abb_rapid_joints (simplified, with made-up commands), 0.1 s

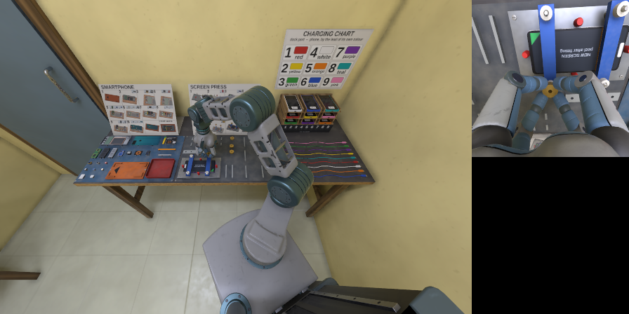R joints 57 -79 34 91 0 55 6, 551 22 67, 0 0 -100, 96 28 0, 19, tips 0 -19 157, 19 0 157, 0 19 157, -19 0 158. Torso joints 535. Base. Head -27 52. Camera 7 130 717, 55 -28 -79, -45 -89 0
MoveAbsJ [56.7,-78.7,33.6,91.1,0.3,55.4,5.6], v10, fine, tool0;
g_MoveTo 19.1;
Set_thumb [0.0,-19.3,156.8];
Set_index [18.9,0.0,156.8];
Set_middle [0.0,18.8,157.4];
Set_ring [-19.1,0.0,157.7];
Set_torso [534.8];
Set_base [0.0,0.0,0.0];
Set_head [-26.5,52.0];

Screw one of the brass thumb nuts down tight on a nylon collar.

MoveAbsJ [55.5,-77.2,32.7,92.5,0.2,54.9,33.9], v60, fine, tool0;
g_MoveTo 4.0;
Set_thumb [0.0,-8.0,151.2];
Set_index [2.3,0.0,147.9];
Set_middle [0.0,0.0,147.4];
Set_ring [0.2,0.0,147.4];
Set_base [0.2,0.0,0.0];
